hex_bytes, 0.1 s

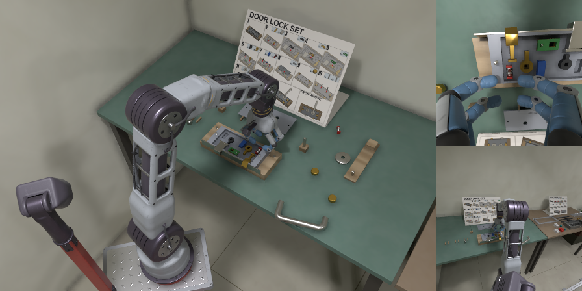R 40 1076 886, -1 100 -1, -78 0 62, 29, tips 19 -25 131, 18 21 130, -18 21 130, -18 -21 131. Base. Camera 1143, -8 77 63, 100 10 0

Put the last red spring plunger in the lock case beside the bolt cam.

70C7637A77F38138F0B6C8008137F6800800800800800800800800800800800800
